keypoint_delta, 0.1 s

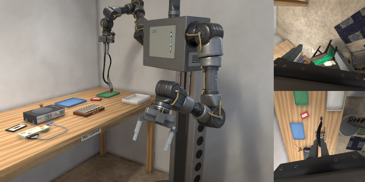R -234 88 1710, -6 100 5, 96 7 -28, 10. L 54 366 751, -32 87 -37, 94 33 -2, 110. Base. Camera 520, 0 22 97, 100 -1 0

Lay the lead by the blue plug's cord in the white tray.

R500500500505499498496499500 L500500500501500500501500500 B500500428
